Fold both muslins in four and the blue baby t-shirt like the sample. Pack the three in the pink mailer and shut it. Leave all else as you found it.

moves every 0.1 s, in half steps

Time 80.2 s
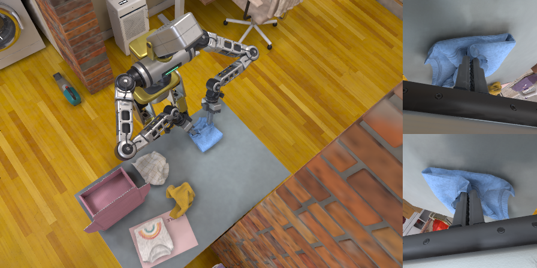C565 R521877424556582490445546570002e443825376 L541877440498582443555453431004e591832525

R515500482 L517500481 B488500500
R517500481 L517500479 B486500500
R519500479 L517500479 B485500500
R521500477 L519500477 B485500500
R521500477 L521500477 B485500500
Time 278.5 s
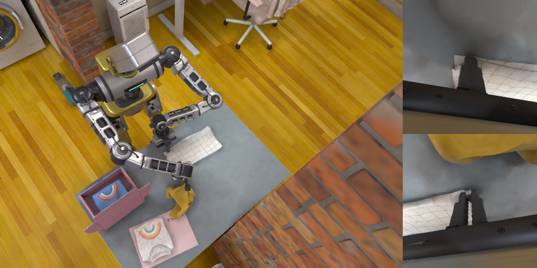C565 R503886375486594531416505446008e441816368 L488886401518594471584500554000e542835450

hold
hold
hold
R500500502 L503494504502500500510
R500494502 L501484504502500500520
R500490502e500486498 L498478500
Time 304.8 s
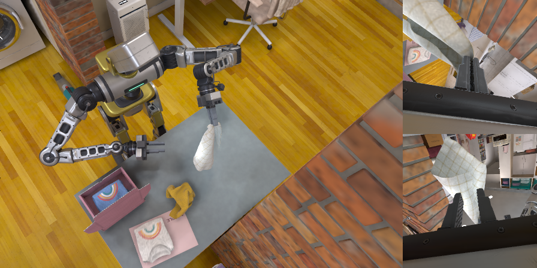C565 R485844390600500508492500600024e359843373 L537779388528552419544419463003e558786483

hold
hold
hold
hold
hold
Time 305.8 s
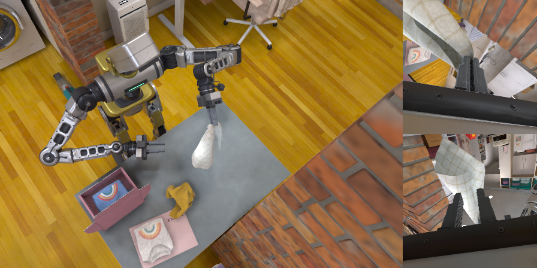C565 R485844390600500508492500600024e359843373 L537779388528552419544419463003e558786483

hold
hold
hold
hold
hold
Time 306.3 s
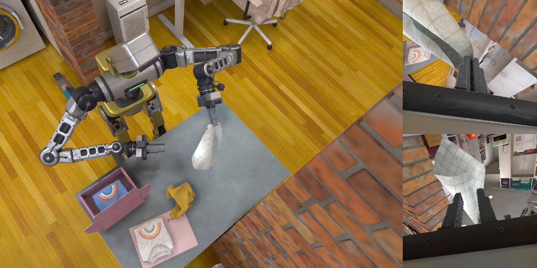C565 R485844390600500508492500600024e359843373 L537779388528552419544419463003e558786483

hold
hold
hold
hold
hold
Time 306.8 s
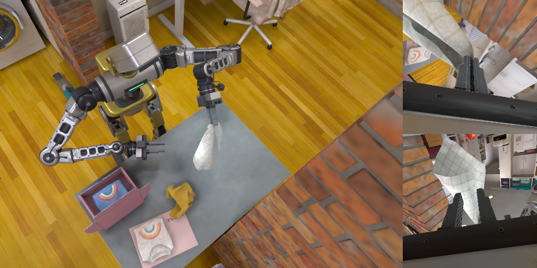C565 R485844390600500508492500600024e359843373 L537779388528552419544419463003e558786483

hold
hold
hold
hold
hold
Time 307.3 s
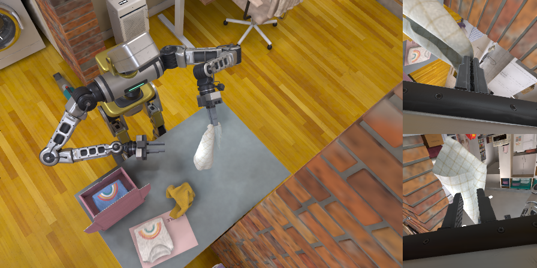C565 R485844390600500508492500600024e359843373 L537779388528552419544419463003e558786483

hold
hold
hold
hold
hold
hold
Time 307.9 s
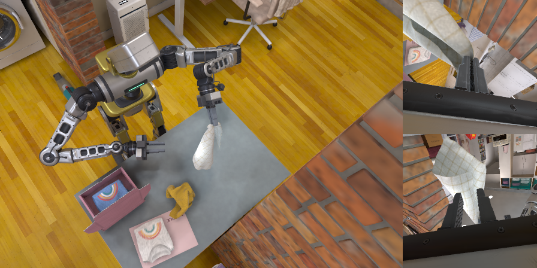C565 R485844390600500508492500600024e359843373 L537779388528552419544419463003e558786483

hold
hold
hold
hold
hold
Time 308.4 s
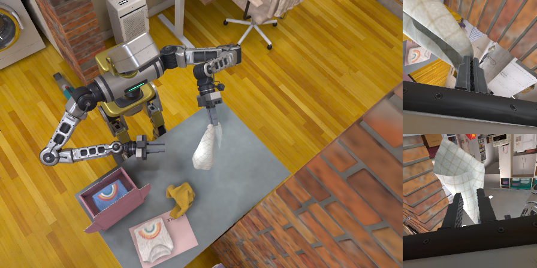C565 R485844390600500508492500600024e359843373 L537779388528552419544419463003e558786483

hold
hold
hold
hold
hold
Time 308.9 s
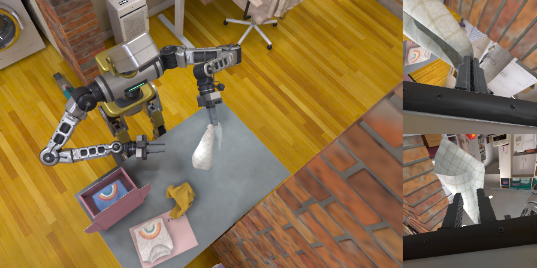C565 R485844390600500508492500600024e359843373 L537779388528552419544419463003e558786483

hold
hold
hold
hold
hold
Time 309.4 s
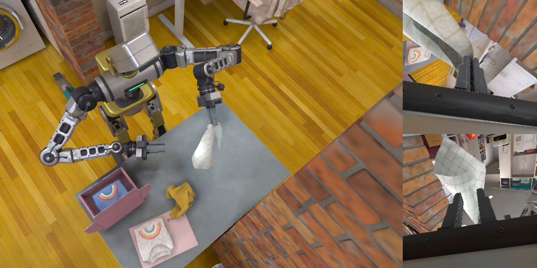C565 R485844390600500508492500600024e359843373 L537779388528552419544419463003e558786483

hold
hold
hold
hold
hold
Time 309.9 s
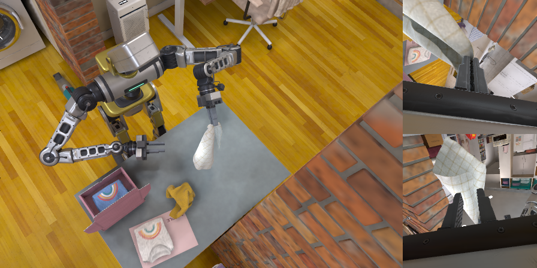C565 R485844390600500508492500600024e359843373 L537779388528552419544419463003e558786483

hold
hold
hold
hold
R499502496500502500500 L498500500
R498504476501508508500 L490500501502494502500
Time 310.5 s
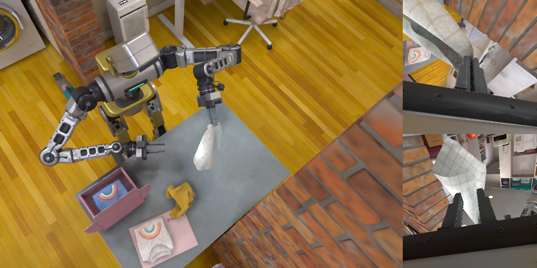C565 R485844389600500507493500600024e359843374 L536779388528552419544419463003e558786483

R495506454502516514500 L480500501505490505500
R492506445503520518500 L476502502505488507500
R492506447503520520500 L476502502505488505500e489476479
R491506451501518518500 L474502504505488505500
R489506455503518518500 L474502504505486505500
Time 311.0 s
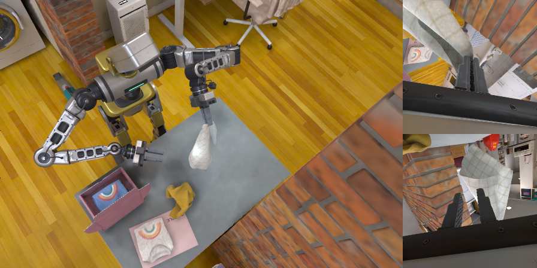C565 R483846376598516491510498600024e359831367 L530780388533557425552423464003e555781478

R490506459503520520500 L474502502505486507500
R488506463503520520500 L474502502505488507500
R487508468503520518500 L474504502505488505500
R488508471503520518500e510478486 L474504502505488505500
R487506478503520518500 L474504502505488507500
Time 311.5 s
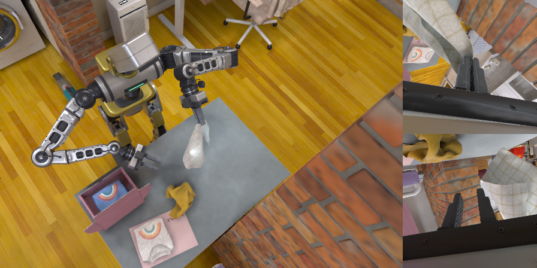C565 R480848366591533474528498596024e360824364 L523781389538562432561428468003e551776470

R485506480503518520503 L476506502505488507500
R484508486502508524500 L472506500505488505500
R482506490502498526500 L470506500505488505500e477470483
R479506493502492526500 L468508501505488507500e474462492
R475508496502492528500 L466510503505488507500e473462492
